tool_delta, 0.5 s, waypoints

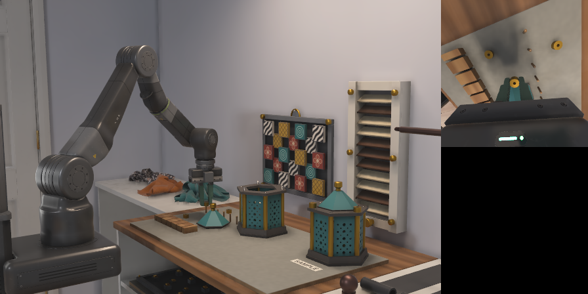R -57 428 1882, 0 100 0, 95 0 33, 19. Base. Camera 1325, 0 12 99, 100 1 0

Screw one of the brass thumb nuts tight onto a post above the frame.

R402567401500501440490 B500500500
